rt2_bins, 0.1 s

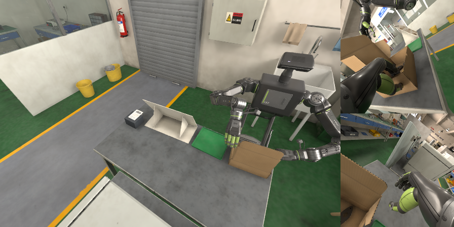R 635 -185 1071, 13 12 -98, 98 10 15, 47, tips 15 15 125, 21 77 125, 4 78 125, -13 78 122, -27 80 109. L 477 65 861, 14 -45 -88, -26 84 -48, 14, tips 15 -31 125, 23 -60 126, 6 -60 126, -10 -40 66, -21 -39 59. Base. Camera 1277 -226 1825, -63 -37 -69, -48 88 -3

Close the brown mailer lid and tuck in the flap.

0 126 120 122 152 132 125 134 128 128 128 128 128 128 128 128 128 128 128 128 128 128 128 128 128 128 128 128 128 232 128 128 128 128 130 128 128 129 128 128 128 128 128 128 128 128 128 128
